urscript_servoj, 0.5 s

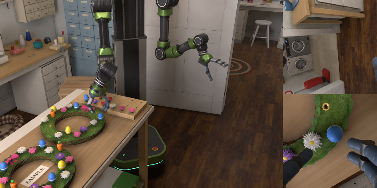R joints 7 21 91 -37 -94 -120, 597 -355 985, 1 0 -100, -24 97 -1, 51, tips 0 -35 145, 12 34 147, -12 34 147. L joints 30 -8 132 0 -108 0, 458 438 1048, 71 41 -56, -49 -28 -83, 126, tips 0 75 145, 12 -74 147, -12 -74 147. Torso joints 706. Base. Camera 1951 -511 1795, -85 25 -47, 28 96 0
servoj([0.1293, 0.3683, 1.5966, -0.6479, -1.6439, -2.0948]) # right
rq_move(151) # right
set_thumb([0.000, -0.035, 0.145]) # right
set_index([0.012, 0.034, 0.147]) # right
set_middle([-0.012, 0.034, 0.147]) # right
servoj([0.5235, -0.1402, 2.3072, 0.0009, -1.8916, 0.0027]) # left
rq_move(0) # left
set_thumb([0.000, 0.075, 0.145]) # left
set_index([0.012, -0.074, 0.147]) # left
set_middle([-0.012, -0.074, 0.147]) # left
set_torso([0.706])
set_base([0.000, 0.000, 0.0000])

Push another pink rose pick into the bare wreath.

servoj([-0.1367, 0.1421, 1.9032, -0.7034, -1.8085, -2.0196]) # right
servoj([0.5231, -0.1394, 2.3061, 0.0011, -1.8913, 0.0026]) # left
set_base([0.000, 0.000, 0.0003])
